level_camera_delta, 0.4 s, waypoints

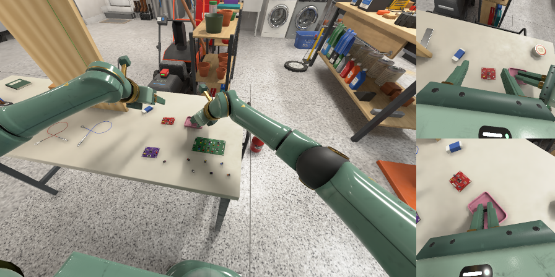R -59 427 469, -56 71 43, 62 1 79, 9. L -209 327 468, 16 71 69, 97 0 -22, 73. Camera 450, 0 76 65, 100 0 0

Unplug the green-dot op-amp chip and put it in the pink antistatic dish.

R500500500499500499511 L500500500500498500500
